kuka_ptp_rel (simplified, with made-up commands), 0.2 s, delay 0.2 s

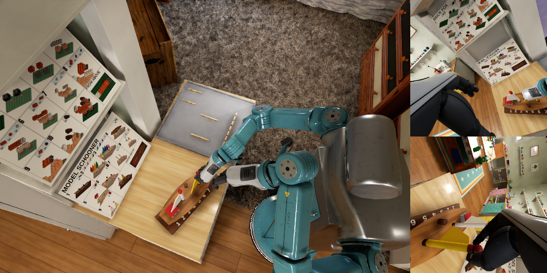R joints 62 24 -52 105 36 -75 -19, 578 -73 229, 51 -24 -83, 40 92 -2, 6, tips 15 32 124, 16 61 125, 7 44 67. L joints 127 18 -62 89 82 -115 68, 448 71 571, 0 0 -100, -100 0 0, 96, tips 15 12 123, 21 -106 124, 4 -106 125. Torso joints 302. Base. Camera 522 294 1273, 4 -47 -88, -100 -7 0

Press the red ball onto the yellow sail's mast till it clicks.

R: GRIP(14.4)
R: SET_thumb({thumb_x 0.0, thumb_y -1.7, thumb_z 0.0})
R: SET_index({index_x -0.5, index_y 2.4, index_z 0.1})
R: SET_middle({middle_x 0.0, middle_y -1.5, middle_z 3.7})
